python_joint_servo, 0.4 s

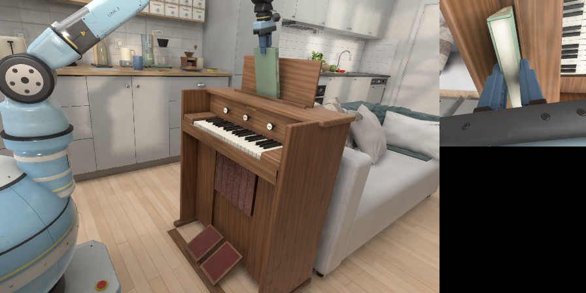R joints 8 46 9 46 -6 73 -92, 1046 -60 1128, 26 0 -97, -97 0 -26, 21. Camera 178 -933 1106, 56 75 -35, 82 -57 7
arm.servo_j([0.133, 0.800, 0.149, 0.808, -0.097, 1.276, -1.599])
arm.gripper.move(0.021)

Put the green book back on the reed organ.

arm.servo_j([0.135, 0.794, 0.149, 0.846, -0.097, 1.241, -1.598])
arm.gripper.move(0.000)
